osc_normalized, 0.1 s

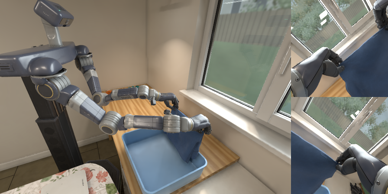R 768 -283 1078, 50 18 -85, 80 29 53, 1, tips 11 33 124, 21 48 125, 1 50 128, -13 47 122, -28 49 110. L 692 -69 1078, 53 2 -85, -85 -3 -53, 0, tips 19 -37 124, 23 -54 126, 4 -51 126, -13 -47 121, -27 -49 109. Base. Camera 438 -789 1542, 7 88 -46, 100 -8 0

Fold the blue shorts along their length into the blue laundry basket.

[-0.008, -0.005, -0.029, 0.000, 0.000, 0.000, 1.00, 0.000, 0.000, 0.000, 0.000, 0.000, 0.000, 0.000, 0.000, 0.000, 0.000, 0.000, 0.000, 0.000, 0.000, 0.000, -0.009, -0.007, -0.028, 0.000, 0.000, 0.000, 0.99, 0.000, 0.000, 0.000, 0.000, 0.000, 0.000, 0.000, 0.000, 0.000, 0.000, 0.000, 0.000, 0.000, 0.000, 0.000, 0.000, 0.000, 0.000]
